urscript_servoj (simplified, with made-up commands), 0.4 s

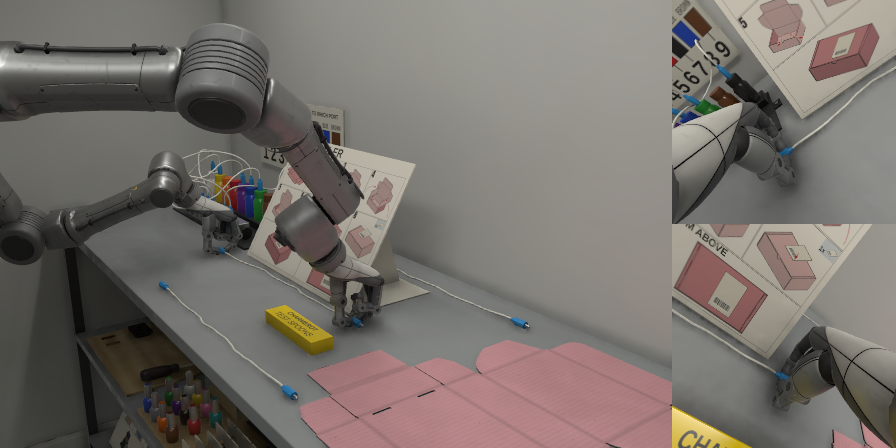R joints 78 64 -109 86 -129 26 -107, 663 -354 853, 0 0 -100, 100 0 0, 0, tips 18 39 122, 19 63 123, 7 47 74, -11 43 66. L joints 20 12 -26 102 0 -82 34, 636 155 853, 1 0 -100, -100 -1 -1, 0, tips 18 -39 122, 19 -64 123, 7 -47 74, -11 -44 66. Torso joints 790. Base. Camera 27 -1267 1361, 53 80 -28, 83 -55 -1
right: servoj([1.3541, 1.1153, -1.9107, 1.4927, -2.2546, 0.4561, -1.8726])
right: rq_move(255)
right: set_thumb([0.018, 0.039, 0.122])
right: set_index([0.019, 0.063, 0.123])
right: set_middle([0.007, 0.047, 0.074])
right: set_ring([-0.011, 0.043, 0.066])
left: servoj([0.3484, 0.2134, -0.4548, 1.7884, 0.0000, -1.4309, 0.5963])
left: rq_move(255)
left: set_thumb([0.018, -0.039, 0.122])
left: set_index([0.019, -0.064, 0.123])
left: set_middle([0.007, -0.047, 0.074])
left: set_ring([-0.011, -0.044, 0.066])
set_torso([0.790])
set_base([0.000, 0.000, 0.0000])

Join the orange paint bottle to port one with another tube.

right: servoj([1.4447, 1.1745, -1.9435, 1.5548, -2.1539, 0.4780, -1.9476])
right: set_thumb([0.018, 0.045, 0.120])
right: set_index([0.020, 0.058, 0.121])
right: set_middle([0.007, 0.047, 0.069])
right: set_ring([-0.011, 0.045, 0.062])
left: servoj([0.3944, 0.2149, -0.4282, 1.8692, 0.0278, -1.5549, 0.5810])
left: set_thumb([0.019, -0.045, 0.120])
left: set_index([0.020, -0.058, 0.121])
left: set_middle([0.007, -0.047, 0.069])
left: set_ring([-0.011, -0.045, 0.061])
